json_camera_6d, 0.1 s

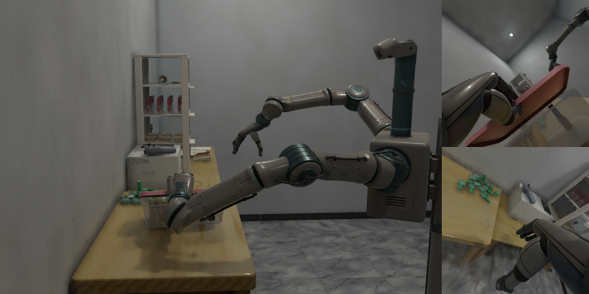R 109 23 1851, 0 99 17, -94 -6 34, 93, tips 15 -10 122, 21 103 119, 4 105 123, -13 105 119, -28 101 98. L -104 132 1364, -7 28 96, -2 96 -28, 0, tips 16 -39 121, 21 -53 120, 4 -51 121, -12 -49 118, -28 -51 106. Camera 487, 0 -99 -17
{"right": {"position": [0.109, 0.023, 1.851], "rotation": [-0.348, 0.157, -0.924, -0.937, -0.059, 0.343], "gripper": 0.093, "thumb": [0.015, -0.010, 0.122], "index": [0.021, 0.103, 0.119], "middle": [0.004, 0.105, 0.123], "ring": [-0.013, 0.105, 0.119], "little": [-0.028, 0.101, 0.098]}, "left": {"position": [-0.104, 0.132, 1.364], "rotation": [0.998, 0.042, 0.056, -0.025, 0.959, -0.282], "gripper": 0.000, "thumb": [0.016, -0.039, 0.121], "index": [0.021, -0.053, 0.120], "middle": [0.004, -0.051, 0.121], "ring": [-0.012, -0.049, 0.118], "little": [-0.028, -0.051, 0.106]}}

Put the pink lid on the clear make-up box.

{"right": {"position": [0.109, 0.023, 1.851], "rotation": [-0.348, 0.156, -0.924, -0.937, -0.059, 0.343], "gripper": 0.093, "thumb": [0.015, -0.010, 0.122], "index": [0.021, 0.103, 0.119], "middle": [0.004, 0.105, 0.123], "ring": [-0.013, 0.105, 0.119], "little": [-0.028, 0.101, 0.098]}, "left": {"position": [-0.104, 0.136, 1.365], "rotation": [0.997, 0.043, 0.057, -0.025, 0.959, -0.282], "gripper": 0.000, "thumb": [0.016, -0.052, 0.116], "index": [0.020, -0.043, 0.116], "middle": [0.004, -0.048, 0.120], "ring": [-0.012, -0.047, 0.117], "little": [-0.028, -0.052, 0.107]}}
